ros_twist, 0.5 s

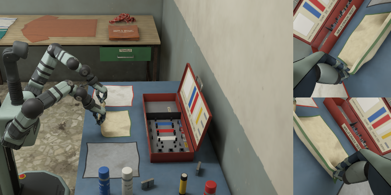R 485 -107 82, -6 0 -100, 99 13 -6, 0, tips 14 32 104, 18 43 106, 3 37 103, -10 38 103. L 487 102 79, -5 0 -100, -99 14 5, 0, tips 12 -38 104, 19 -45 106, 4 -39 103, -10 -38 102. Base. Camera 588 -1606 1132, 8 85 -52, 100 -8 3

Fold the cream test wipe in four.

right_twist: {linear: {x: 0.075, y: -0.005, z: 0.019}, angular: {x: -0.03, y: 0.10, z: 0.01}}
right_gripper: {position: 0.000}
right_thumb: {thumb_x: 0.000, thumb_y: 0.000, thumb_z: 0.000}
right_index: {index_x: 0.000, index_y: 0.000, index_z: 0.000}
right_middle: {middle_x: 0.000, middle_y: 0.000, middle_z: 0.000}
right_ring: {ring_x: 0.000, ring_y: 0.000, ring_z: 0.000}
left_twist: {linear: {x: 0.067, y: -0.003, z: 0.017}, angular: {x: 0.02, y: 0.09, z: 0.01}}
left_gripper: {position: 0.000}
left_thumb: {thumb_x: 0.000, thumb_y: 0.000, thumb_z: 0.000}
left_index: {index_x: 0.000, index_y: 0.000, index_z: 0.000}
left_middle: {middle_x: 0.000, middle_y: 0.000, middle_z: 0.000}
left_ring: {ring_x: 0.000, ring_y: 0.000, ring_z: 0.000}
cmd_vel: {linear: {x: 0.000, y: 0.000}, angular: {z: 0.000}}
